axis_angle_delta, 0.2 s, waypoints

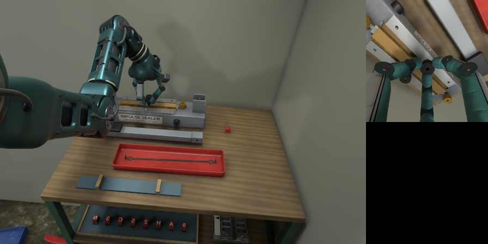R 603 -106 100, 0 0 -100, -28 96 0, 20, tips 0 -18 152, 16 9 152, -16 9 152. Base. Camera -88 -204 574, 78 -3 -63, 0 -100 4

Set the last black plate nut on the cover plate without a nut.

position: 0.1 0.3 0.0; rotation: 0.88 -0.47 0.05 0.2; gripper: 0.5; thumb: 0.0 0.4 -0.1; index: -0.7 -0.3 -0.3; middle: 0.7 -0.4 -0.3
base: 0.0 0.0 0.0
